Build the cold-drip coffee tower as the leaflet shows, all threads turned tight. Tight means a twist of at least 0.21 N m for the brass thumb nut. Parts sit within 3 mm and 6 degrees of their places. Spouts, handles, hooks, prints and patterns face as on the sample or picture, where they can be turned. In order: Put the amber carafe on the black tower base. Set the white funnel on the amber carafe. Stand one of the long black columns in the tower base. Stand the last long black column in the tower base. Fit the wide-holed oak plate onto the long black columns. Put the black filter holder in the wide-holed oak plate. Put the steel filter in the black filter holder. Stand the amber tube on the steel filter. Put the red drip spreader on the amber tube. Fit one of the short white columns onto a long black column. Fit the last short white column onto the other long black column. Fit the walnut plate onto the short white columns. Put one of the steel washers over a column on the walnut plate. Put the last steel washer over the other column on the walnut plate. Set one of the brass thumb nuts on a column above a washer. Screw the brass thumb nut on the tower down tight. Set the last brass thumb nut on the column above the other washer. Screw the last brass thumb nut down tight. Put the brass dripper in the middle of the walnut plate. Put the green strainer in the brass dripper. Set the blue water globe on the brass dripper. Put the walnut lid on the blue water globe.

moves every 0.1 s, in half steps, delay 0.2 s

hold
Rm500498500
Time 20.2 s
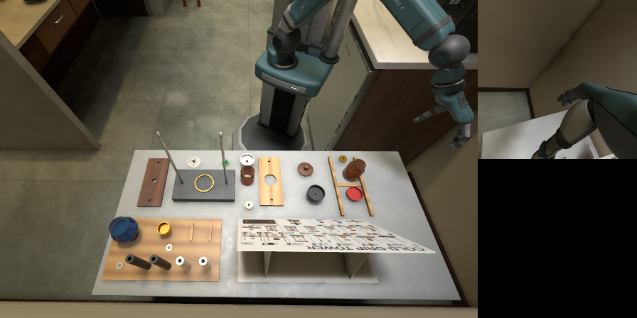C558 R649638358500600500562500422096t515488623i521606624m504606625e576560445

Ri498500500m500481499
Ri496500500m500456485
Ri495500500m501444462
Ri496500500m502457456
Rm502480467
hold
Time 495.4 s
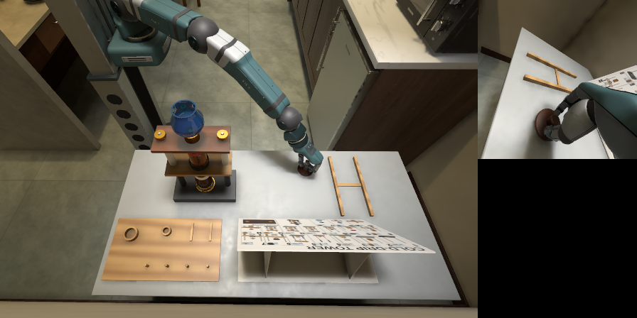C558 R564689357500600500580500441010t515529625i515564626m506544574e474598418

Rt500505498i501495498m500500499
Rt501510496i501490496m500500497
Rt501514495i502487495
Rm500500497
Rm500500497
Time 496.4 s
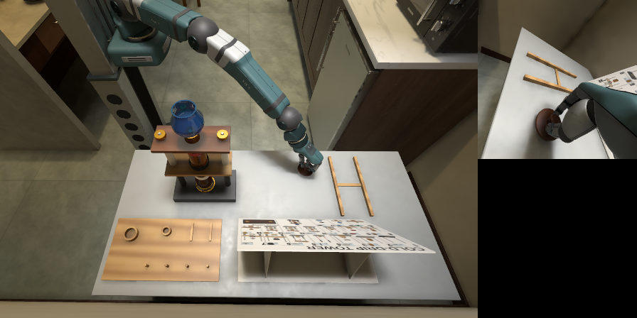C558 R564689357500600500580500441004t515533624i516559625m507544568e474598418

R496452499
R482426496500502500500t502512497m500500497
R466406494500504500500
R453400492501506501500
R445402489501506501500m500501498
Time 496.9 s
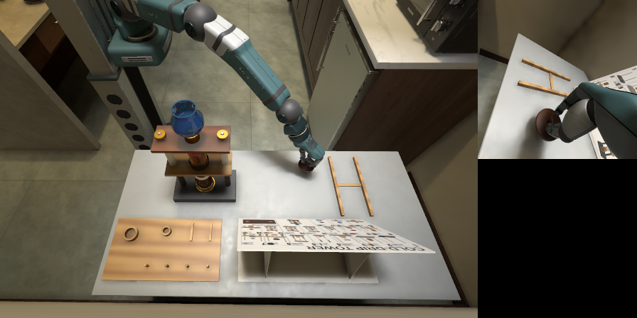C558 R562678356500600500580500440004t515533624i516559625m507544565e474588418

R438404488501508501500
R435406488500508500500
R432406488501508501500
R431408487501508501500
R431410487501508501500
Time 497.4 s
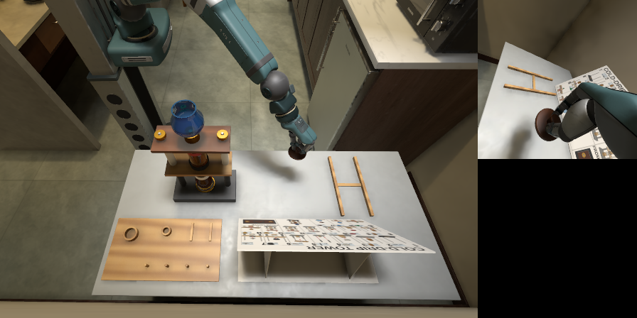C558 R545650353501600500575499434004t516533624i516560625m507545562e462555420

R429410485501510501500
R429410485501510501500
R429410485501510501500
R429410485501510501500
R429410485500510500500
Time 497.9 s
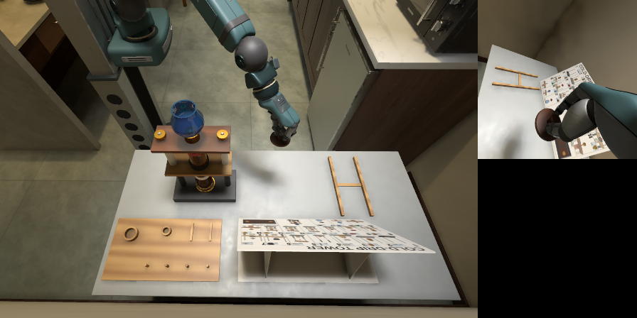C558 R529629350500600500570500429004t516533624i516560625m507545562e451540424

R429410485500510500500
R429410485501510501500
R429410485501510501500
R429412485501510501500
R427414485500512500500
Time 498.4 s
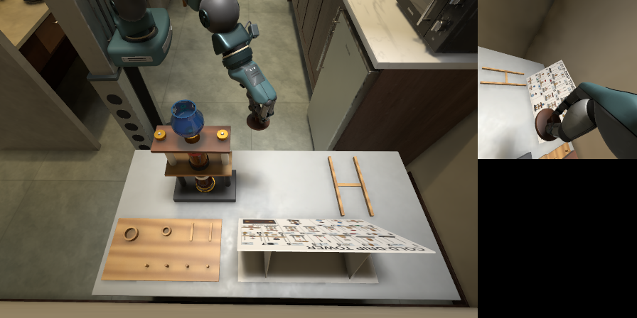C558 R511606347500600500563500422004t516533624i516560625m507545562e437527431

R421418485500512500500
R414426483500514500500
R407438482501516501500
R400458483501518501500
R397478483500518500500
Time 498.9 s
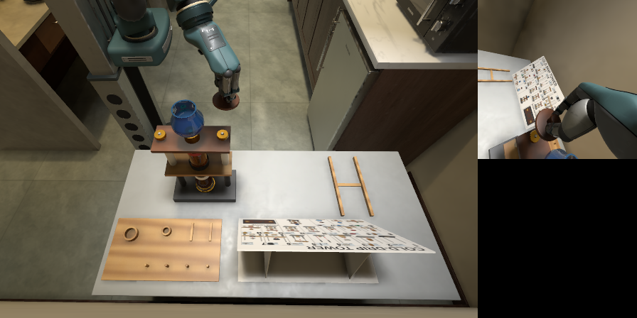C558 R491585343501600500553500415004t516533624i516560625m507545562e426520439

R414494486500514500500
R436504489500510500500
R466506491501506501500
hold
R496500499
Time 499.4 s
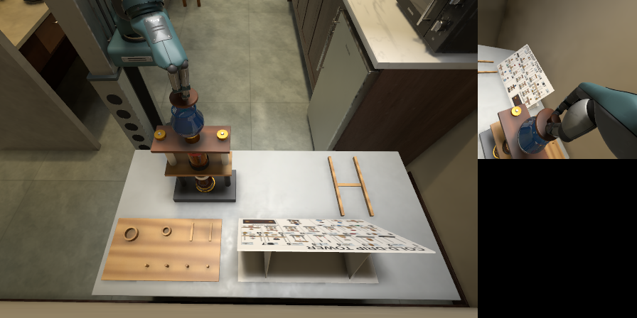C558 R471582340500600500542500409004t516533624i516560625m507545562e418516444

hold
hold
hold
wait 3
R500502500499500499500
R500506500499502499500
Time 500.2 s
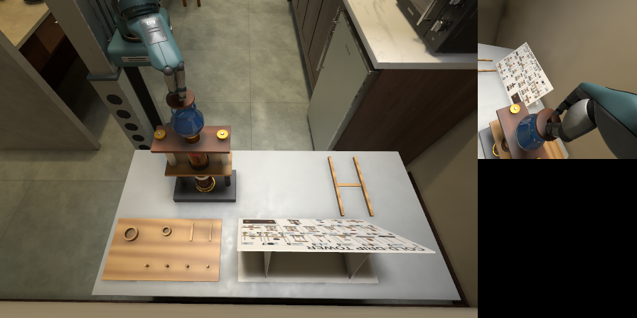C558 R470582340500600501542501409004t516533624i516560625m507545562e417516444

R500510500497502497500
R500510500497502497500
R500510500
R499510501500504497500
R499512499
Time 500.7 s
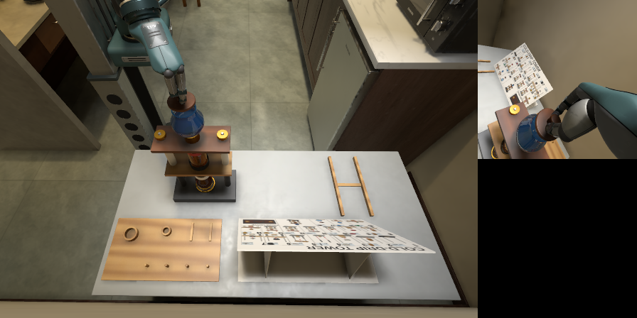C558 R470584340502600499541498409004t516533624i516560625m507545562e417516444

R499510499499502499500t502512496
R500512500
R501510501
R500510500
R500510500
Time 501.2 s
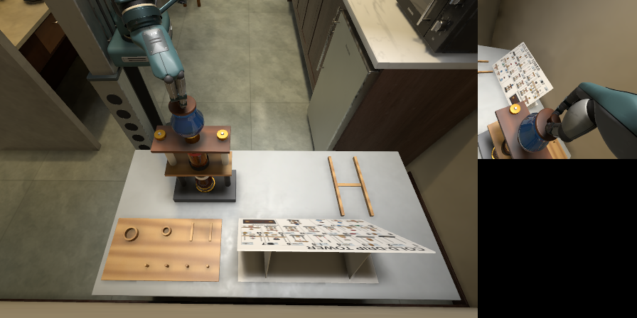C558 R470587340503600498539497408004t516533624i516560625m507545562e417516444

R500508500
R500504500
hold
hold
R500500500t501506498i501494498
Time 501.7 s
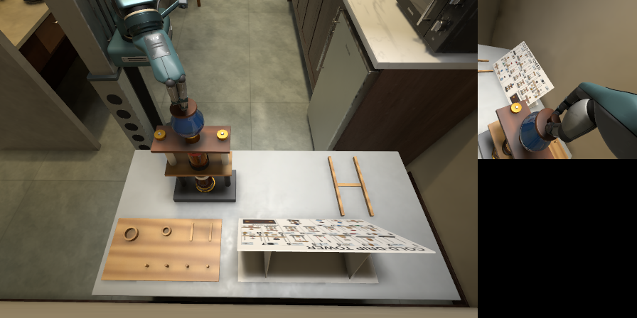C558 R470588340503600498539497408004t516533624i516560625m507545562e417516444

R500498500t499500500i500499500
R500494500t500498500i500502500
R500492500t500496500i500504500
Rt500494500i500507500m500500502
Rt499494500i499507500m500497504
Rt499496500i499504500m500498508
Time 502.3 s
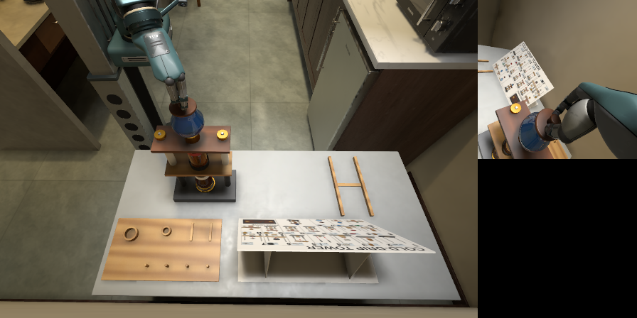C558 R470587340503600498539497408009t516530624i516563625m507545562e417516444

Rm500498508
R500496500m500500506
R500480500m500501504
R499462501m500500502
R496460510m499501502
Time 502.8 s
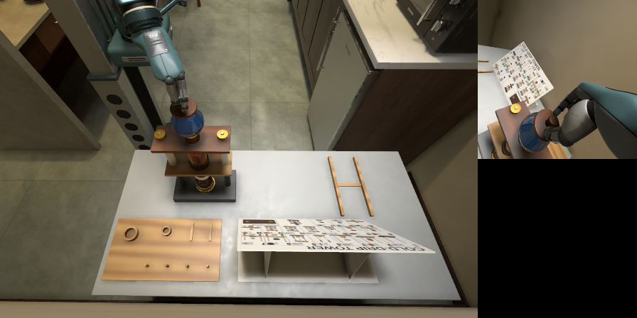C558 R470587340503600498539497408015t515525624i515568625m507543572e417516444

R488470523
R475478546
R460484570500502500500
R451496584
R450512586503502500500
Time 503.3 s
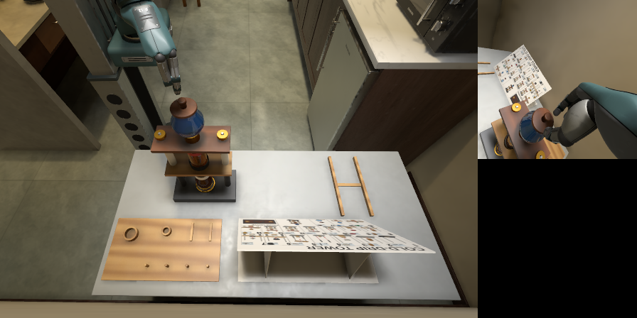C558 R466579346503600498539497408016t515525624i515568625m506543574e414514450

R460536570504502501500
R467558552
R476580532501502501500
R483594520501502501500
R489600508
